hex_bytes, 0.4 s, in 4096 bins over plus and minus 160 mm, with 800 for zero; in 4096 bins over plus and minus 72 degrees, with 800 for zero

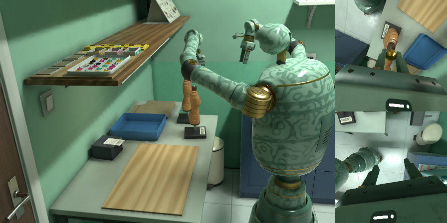R 434 521 2021, -23 97 -10, -8 9 99, 70. L 111 519 1699, -1 100 -1, -100 -1 -7, 27. Base. Camera 843, -2 38 93, 100 5 0

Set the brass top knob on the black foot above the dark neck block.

8008008008008008005E27FD7FB8B7800800800D36800800800
